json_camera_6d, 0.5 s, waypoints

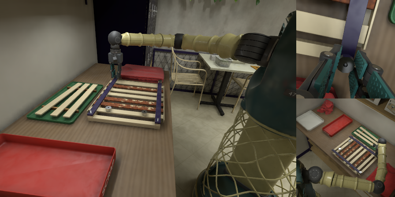R -217 -161 1055, -9 87 49, -98 -16 11, 24. Base. Camera 457, 8 -87 -49
{"arm": {"position": [-0.217, -0.161, 1.055], "rotation": [-0.172, 0.474, -0.863, -0.981, -0.158, 0.108], "gripper": 0.024}, "base": [0.000, 0.000, 0.000]}

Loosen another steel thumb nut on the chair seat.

{"arm": {"position": [-0.217, -0.160, 1.056], "rotation": [0.746, 0.384, -0.544, -0.660, 0.319, -0.680], "gripper": 0.020}, "base": [0.000, 0.000, 0.000]}
